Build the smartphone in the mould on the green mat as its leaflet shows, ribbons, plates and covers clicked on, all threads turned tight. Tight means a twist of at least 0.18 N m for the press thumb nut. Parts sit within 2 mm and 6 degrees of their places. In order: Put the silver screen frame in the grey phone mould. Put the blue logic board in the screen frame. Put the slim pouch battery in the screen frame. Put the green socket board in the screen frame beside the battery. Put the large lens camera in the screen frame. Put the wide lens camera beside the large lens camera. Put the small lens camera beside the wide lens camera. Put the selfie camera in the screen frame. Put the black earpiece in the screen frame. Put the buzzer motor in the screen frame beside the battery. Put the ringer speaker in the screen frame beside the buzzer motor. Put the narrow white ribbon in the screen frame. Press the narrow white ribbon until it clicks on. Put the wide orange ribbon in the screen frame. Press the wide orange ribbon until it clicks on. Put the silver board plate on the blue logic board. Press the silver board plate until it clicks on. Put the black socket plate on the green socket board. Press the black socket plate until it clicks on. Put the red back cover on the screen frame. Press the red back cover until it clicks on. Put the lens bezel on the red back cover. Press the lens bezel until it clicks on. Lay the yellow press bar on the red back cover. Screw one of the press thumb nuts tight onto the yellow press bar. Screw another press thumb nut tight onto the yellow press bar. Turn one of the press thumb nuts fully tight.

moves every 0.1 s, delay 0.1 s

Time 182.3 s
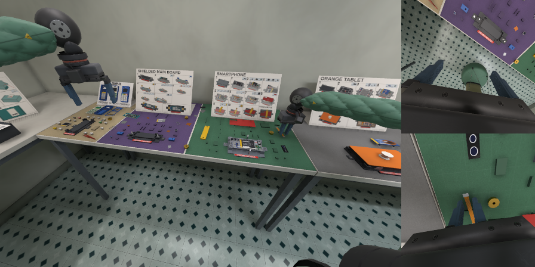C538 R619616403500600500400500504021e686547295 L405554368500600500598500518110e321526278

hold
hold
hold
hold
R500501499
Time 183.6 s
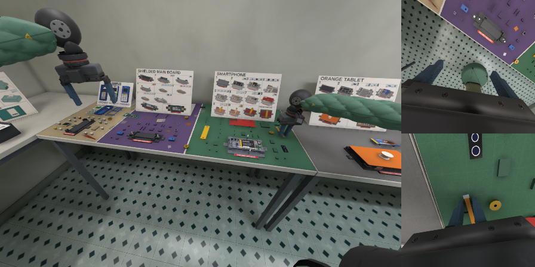C538 R620620402500600500400500502021e686548295 L405554368500600500598500518110e321526278

hold
R499498499501499500497
hold
R500498499500500499500
R500498499500500499497
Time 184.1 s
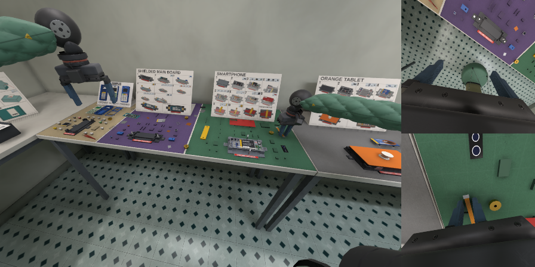C538 R620620402500600500400500501018e686548295 L405554368500600500598500518110e321526278

R499499499500500500497
R499498498500500500497
R499498499500500500497
R499498499500500500497
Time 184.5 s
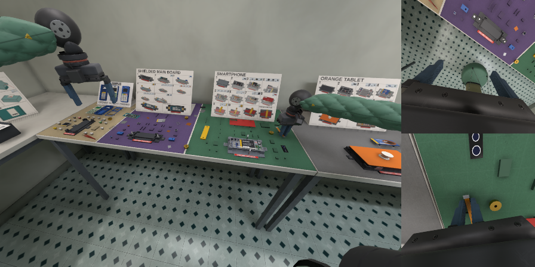C538 R620620402500600500400500501012e686548295 L405555368500600500598500518110e321526278

R500498499500500500497
hold
R499498499500500500497
hold
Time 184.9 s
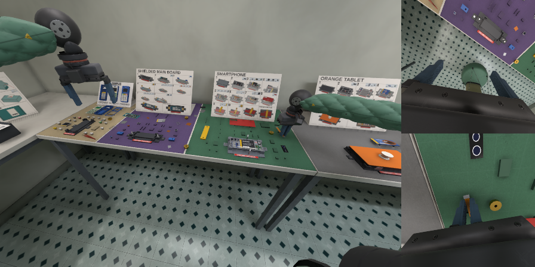C538 R620620402500600500400500501009e686548295 L405554368500600500598500518110e321526278

hold
hold
R500494499
R500490498
R497483497500499500500
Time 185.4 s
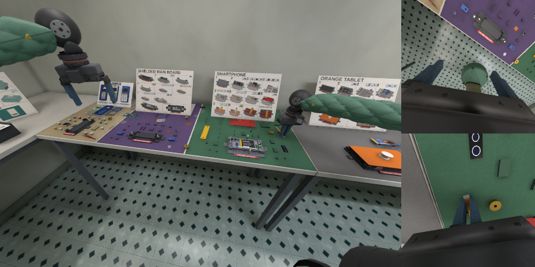C538 R620619402500600500400500501009e686548295 L405555368500600500598500518110e321526278

R494478496500496500500
R486476493500490500500
R477478488500483500500
R466483482500473500500e495490510
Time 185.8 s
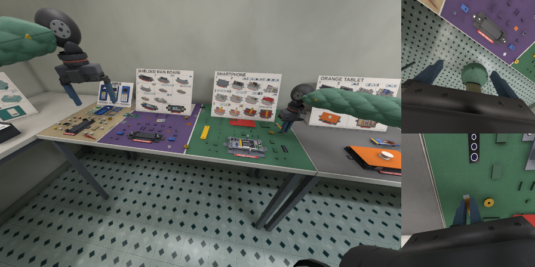C538 R615610400500600500400500490009e686547295 L405554368500600500598500518110e321526278

R457489478500466500500
R449494474500461500500
R446498471500458500500
R446499471500457500500e488490524
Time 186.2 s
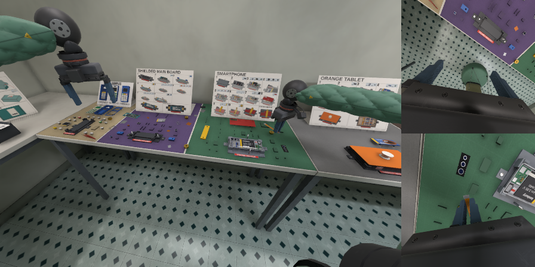C538 R597607391500600500418500443009e684543300 L405554368500600500598500518110e321526278

R447500471500458500500e485487527
R453503475500464500500
R460508478499469501500
R472511485499478501500
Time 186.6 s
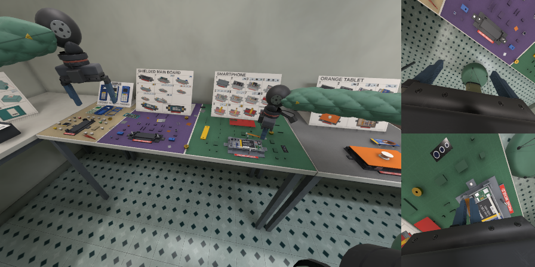C538 R576608380501600501464501407009e679540309 L405555368500600500598500518110e322526278

R481512489500485500500
R491510494500493500500
R497507497
R499504499500500501500
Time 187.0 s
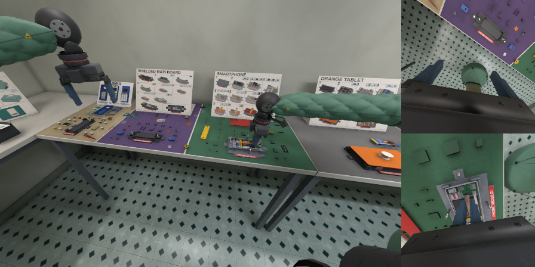C538 R569613376501600500482500402009e677540313 L405554368500600500598500518110e322526278

hold
hold
R500498499
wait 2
R500500499
R500502499500500499500
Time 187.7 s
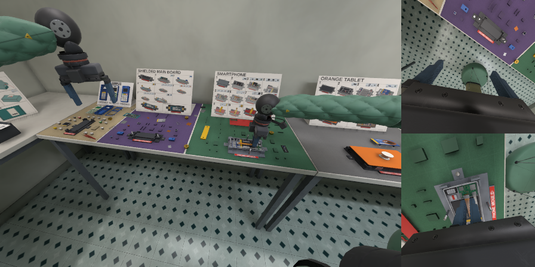C538 R569614376500600500482500402009e677540313 L405554368500600500598500518110e321526278

R500502499
R500500499
hold
hold
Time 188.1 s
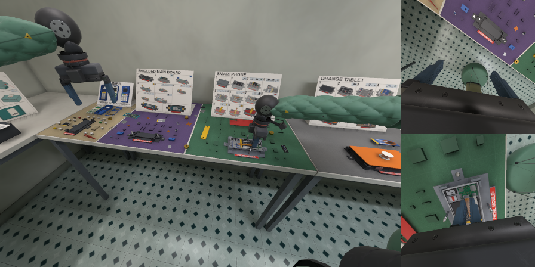C538 R569616376501600500482500402009e677541313 L405554368500600500598500518110e322526278

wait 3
R500499499500501500500
hold
hold
R499498499
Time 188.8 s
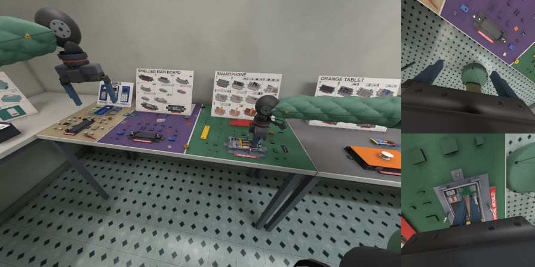C538 R569616376500600500481500402009e677541313 L405554368500600500598500518110e321526278

hold
hold
R500499499500500500516
hold
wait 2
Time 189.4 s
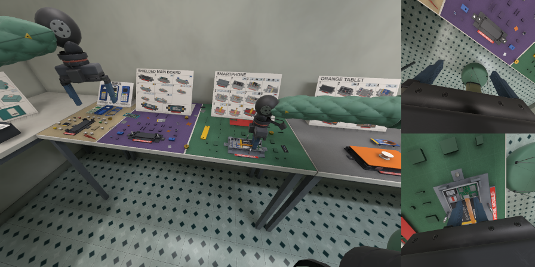C538 R569616376500600500481500402025e677541313 L405554368500600500598500518110e321526278

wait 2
R500497499
R499496499500500500475
R495495499e495493508
R490494501
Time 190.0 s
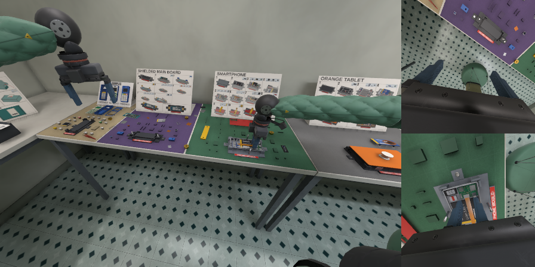C538 R568615376500600500481500402022e676540314 L405555368500600500598500518110e321526278

R484496502
R482499502
R486500501
R493500500
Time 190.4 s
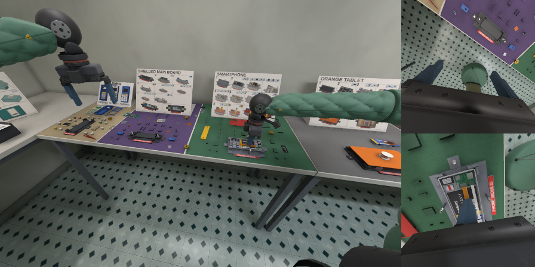C538 R562615377501600500481500402000e672538319 L405555368500600500598500518110e322526278

R497501500
R499502499
R500505499
R500507499
